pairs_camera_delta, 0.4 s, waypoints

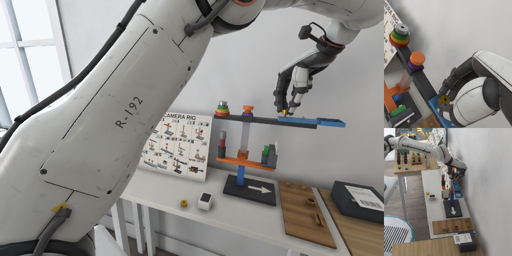R 326 -69 587, -4 95 32, -14 -32 94, 15, tips 22 48 177, 34 85 178, 8 84 178, -15 61 79, -31 59 72. Camera 481, 1 -95 -31

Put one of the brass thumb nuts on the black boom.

position x=+0 y=+5 z=+2 rotation rx=+0.0 ry=+0.1 rz=-0.1 grip=-15 thumb thumb_x=+1 thumb_y=+10 thumb_z=-3 index index_x=-1 index_y=-6 index_z=-2 middle middle_x=+0 middle_y=-5 middle_z=-2 ring ring_x=+0 ring_y=+0 ring_z=+0 little little_x=+1 little_y=+0 little_z=+0
